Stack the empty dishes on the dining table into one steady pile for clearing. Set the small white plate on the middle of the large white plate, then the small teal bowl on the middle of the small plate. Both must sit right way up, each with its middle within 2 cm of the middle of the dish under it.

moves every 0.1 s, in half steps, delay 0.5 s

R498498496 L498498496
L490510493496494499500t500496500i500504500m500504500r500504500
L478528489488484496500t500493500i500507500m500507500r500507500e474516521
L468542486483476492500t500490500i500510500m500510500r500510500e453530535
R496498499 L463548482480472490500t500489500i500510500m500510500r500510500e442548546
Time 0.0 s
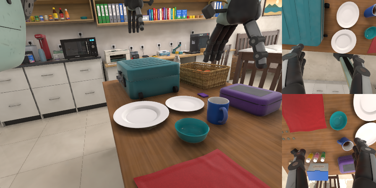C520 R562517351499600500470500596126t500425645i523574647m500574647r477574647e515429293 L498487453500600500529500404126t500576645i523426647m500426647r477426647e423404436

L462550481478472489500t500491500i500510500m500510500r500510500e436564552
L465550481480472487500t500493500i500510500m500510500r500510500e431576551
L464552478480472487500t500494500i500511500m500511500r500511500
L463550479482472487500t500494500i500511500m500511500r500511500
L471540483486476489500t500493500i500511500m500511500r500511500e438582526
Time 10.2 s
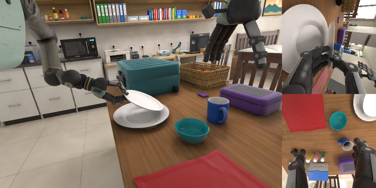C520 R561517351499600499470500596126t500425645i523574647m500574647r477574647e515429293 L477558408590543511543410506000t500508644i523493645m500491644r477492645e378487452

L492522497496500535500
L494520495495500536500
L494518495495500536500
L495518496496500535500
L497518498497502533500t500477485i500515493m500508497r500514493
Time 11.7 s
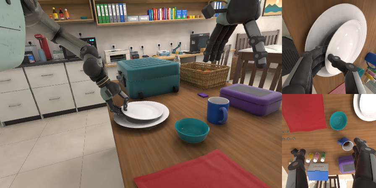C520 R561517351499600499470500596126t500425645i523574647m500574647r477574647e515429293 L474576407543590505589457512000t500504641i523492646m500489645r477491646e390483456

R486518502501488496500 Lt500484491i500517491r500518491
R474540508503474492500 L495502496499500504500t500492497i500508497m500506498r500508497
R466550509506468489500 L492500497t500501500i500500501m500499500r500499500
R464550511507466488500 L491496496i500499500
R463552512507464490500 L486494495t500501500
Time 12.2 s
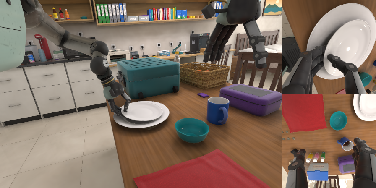C520 R561517351499600499470500596126t500425645i523574647m500574647r477574647e515429293 L474577407533594504594467512000t500504641i523491647m500487646r477489647e398490455

R463554512507464490500 L482492497t500501500i500500499m500500499r500500499
R463556512507464490500 L480490497t500502500i500499499m500499500r500498500
R466552512509464492500e510516490 L478488496t500508501i500494499m500494500r500494500
R467554510512464491500e510518490 L476480499t500512502i500490499m500490500r500492500
R468554509512464491500 L474470505t500512503m500492500r500494500
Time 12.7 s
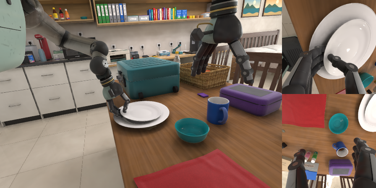C520 R554529354507600504447500585126t500425645i523574647m500574647r477574647e518431287 L473578407531595504594469512002t500505642i523488648m500485647r477488647e398490455

R468554509510464493500 L472462517500500503500t500509502i500496500m500497500r500497500
R471552508510466493500 L469456531499500504500t500506501m500501500
R474554508512464494500 L466450547499500504500t500504501i500501500m500503500
R478554506511464496500 L464446558501500506500m500503500
R483550502511466496500 L465446566500500507500
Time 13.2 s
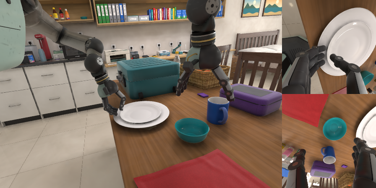C520 R545544358512598515422500562126t500425645i523574647m500574647r477574647e521435284 L467574407531595504594469512017t500513643i523482646m500479646r477482647e395485456

R487546500511470496500e514548478 L465448572498500506500
R493528500507482498500e511538483 L470452570498500506500
L474460561500500507500
L480468550
L483474539499500504500
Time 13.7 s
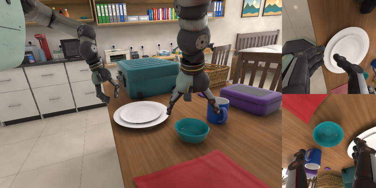C520 R538559361510595528405500532126t500425645i523574647m500574647r477574647e524444281 L458561419527596504596473512024t500521645i523480646m500479646r477480647e386464458

L489484522
hold
hold
hold
hold
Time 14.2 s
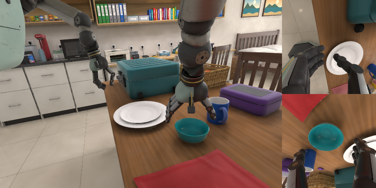C520 R537564362508594533402500522126t500425645i523574647m500574647r477574647e526450278 L451550436522598503597478512023t500521645i523480646m500480646r477480647e376440452

R498498496
hold
R498498496
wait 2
R502514494 Lt500502500i500499500m500499500r500498500
R506532492e505534494 Lt500506500i500495500m500495500r500495500
R506540492502500501500e507550488 Lt500509500i500492500m500492500r500492500
R503542492e506556489 Lt500511500i500489500m500489500r500490500
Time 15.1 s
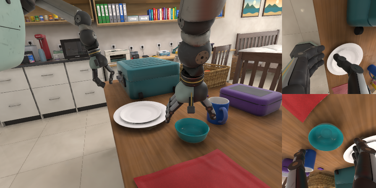C520 R537564362508594533402500522126t500425645i523574647m500574647r477574647e526450278 L451549438520598503597479512023t500521645i523480646m500480646r477480647e375437450

R501536496e503552492 Lt500512500i500489500m500489500r500489500
R498528499e500538500 Lt500512500i500488500m500488500r500488500
R498514499e499516504 Lt500512500i500488500m500488500r500488500
Re499504504 Lt500512500i500488500m500488500r500488500
Lt500513500i500488500m500488500r500488500
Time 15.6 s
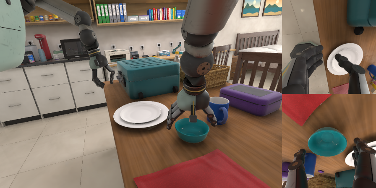C520 R538571360507594533402500522126t500425645i523574647m500574647r477574647e527456276 L451549438520598503597479512035t500527645i523474646m500474646r477474647e375438450

Lt500513500i500488500m500489500r500488500
Lt500513500i500489500m500489500r500489499
Lt500513500i500489500m500489500r500489499
Lt500513500i500489500m500488500r500489500
Lt500511500i500488500m500488500r500488500
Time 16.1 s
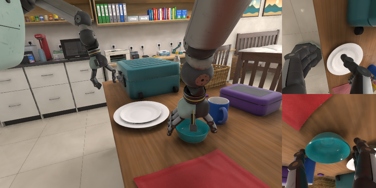C520 R538577360507594533402500522126t500425645i523574647m500574647r477574647e527464276 L451549438520598503597479512069t500544645i523457647m500457647r477457647e375437451

Lt500513500i500489500m500489500r500489500
Lt500511499i500492500m500491500r500489499
Lt500507500i500493500m500493500r500493500
Lt500505499
hold
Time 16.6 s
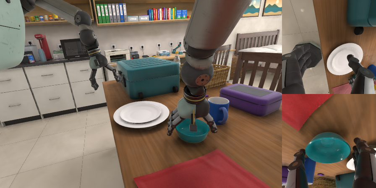C520 R538577360507594533402500522126t500425645i523574647m500574647r477574647e527464275 L451549438520598503597479512106t500562646i523439647m500439647r477439647e375437451

Rt500503500i500497500m500497500r500497500
R498502499t500506500i500494500m500494500r500494500
Rt500509500i500491500m500491500r500491500
R501502498t500510500i500490500m500490500r500490500
R501500498t500510500i500490500m500490500r500490500
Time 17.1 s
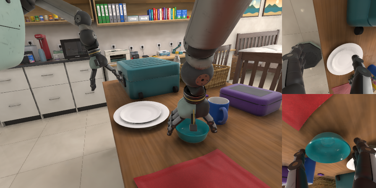C520 R538577360507594534402500522126t500425645i523574647m500574647r477574647e527464276 L451549438520598503597479512126t500575645i523426647m500426647r477426646e375437451

Rt500508499i500490499m500490499r500490499
Rt500498500i500495500m500495500r500499500
Rt500507503i500498501m500497501r500497501
Rt500523504i500493502m500492502r500490502
Rt500537502i500486502m500485502r500483502
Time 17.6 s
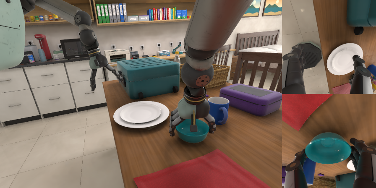C520 R539577360507594533402500522109t500435646i523562647m500562647r477562647e527464276 L451549438520598503597479512126t500576644i523426647m500426647r477426647e375437451

Rt500534501m500483502r500482502
Rt500535499i500486500m500477501r500476501
Rm500476501
hold
R497492500t500534499i500486499
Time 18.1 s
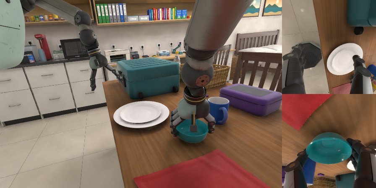C520 R539577360507594533402500522104t500438646i523553648m500560647r477560647e527464276 L451549438520598503597479512126t500576644i523426647m500426647r477426647e375437451

R491478506
R483462515
R475450523
R461450535
R447456550
R434466563
R428478571e478498571
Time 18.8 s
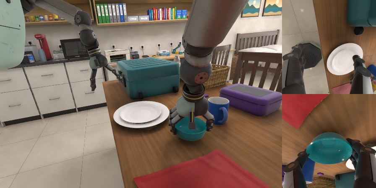C520 R537575362507594533402500522102t500439645i523552647m500559647r477560647e527463276 L451549438520598503597479512126t500576644i523426647m500426647r477426647e375437451

R426490574e471500581
R423496575
R424498573
R423500572
R428502568
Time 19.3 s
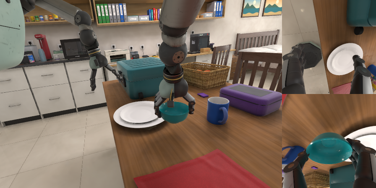C520 R524564375507594533402500522102t500439645i523552647m500559647r477560647e525458284 L451549438520598503597479512126t500576644i523426647m500426647r477426647e375437451

R434504563
R444504553e459526554
R456504542e468536536
R468502529e476534525 Le499504502
R484500511
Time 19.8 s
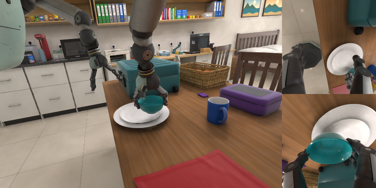C520 R504564396507594533402500522102t500439645i523552647m500559647r477560647e516461306 L451549438520598503597479512126t500576644i523426647m500426647r477426647e375437450

hold
hold
hold
R501512496
R500526493e497530500
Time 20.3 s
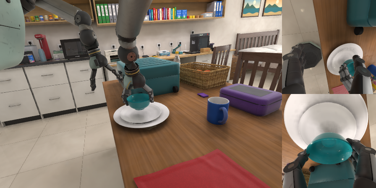C520 R492566408507594533402500522102t500439645i523552647m500559647r477560647e506468318 L451550438520598503597479512126t500576644i523426647m500426647r477426647e375438451

R500530493e498538496
R500526493e497534498
R501520496
R498516496
hold
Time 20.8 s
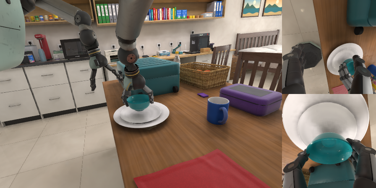C520 R493568408507594533402500522102t500439645i523552647m500559647r477560647e506469318 L451549438520598503597479512126t500576644i523426647m500426647r477426647e375438451

hold
R500498497
hold
hold
hold
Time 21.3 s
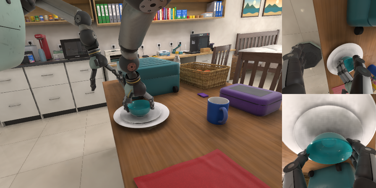C520 R493574407507594533402500522102t500439645i523552647m500559647r477560647e506477317 L451549438520598503597479512126t500576644i523426647m500426647r477426647e375438451

R498500499t500517501i500493500m500488501r500488501
R498502499t500499500i500500501m500500501r500500501
Ri500501500m500501500r500501500
hold
R500500497t500501501i500501500m500501500r500500501
Rt500500501i500501500r500501500
R500496497t500497500i500505500m500505500r500504500
R498494496t500492500i500513500m500508500r500508500
R498484496t500491500i500513500m500510500r500510500
R498470493i500511500m500507500r500507500
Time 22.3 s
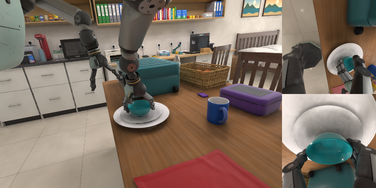C520 R493575408507594533402500522108t500436645i523553647m500562646r477562647e505477317 L451549438520598503597479512126t500576644i523426647m500426647r477426647e375438451

R500456487t500495500i500509499
R500448480
R499442464
R503440450
R505444431
R506450416e544464436
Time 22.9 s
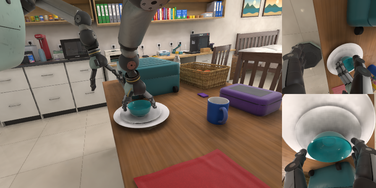C520 R493572407507594533402500522126t500427645i523568648m500573646r477573646e506475317 L451549438520598503597479512126t500576644i523426647m500426647r477426647e375438451

R507456412e541466433
R508460410e535472431
R506466419e527474435
R505472431e521480443
R505476441
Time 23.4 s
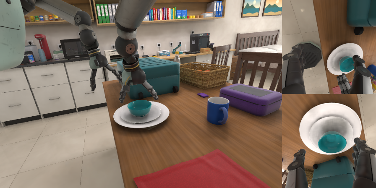C520 R493557396508594534402500522126t500424645i523574647m500574646r477574647e515467306 L451549438521598503597479512126t500576644i523426647m500426647r477426647e375438451

R504480452
R501490473
hold
hold
hold
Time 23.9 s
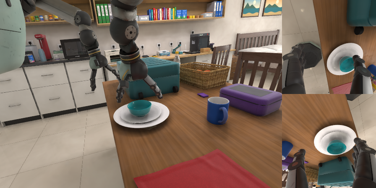C520 R495547374507594534402500522126t500424645i523574647m500574646r477574647e524459288 L451549438521598503597479512126t500576644i523426647m500426647r477426647e374438450

hold
hold
hold
hold
hold
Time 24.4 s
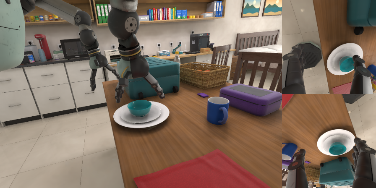C520 R496544368507594533402500522126t500424645i523574647m500574646r477574647e525457282 L451549438520598503597479512126t500576644i523426647m500426647r477426647e374438451

hold
hold
hold
hold
hold
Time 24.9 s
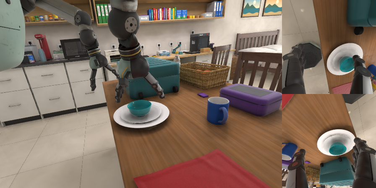C520 R496544368507594533402500522126t500424645i523574647m500574646r477574647e525457282 L451549438520598503597479512126t500576644i523426647m500426647r477426647e374438451

hold
hold
hold
hold
hold
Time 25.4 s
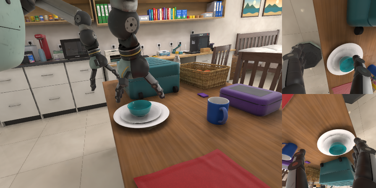C520 R496544368507594533402500522126t500424645i523574647m500574646r477574647e525457282 L451549438520598503597479512126t500576644i523426647m500426647r477426647e374438451

done
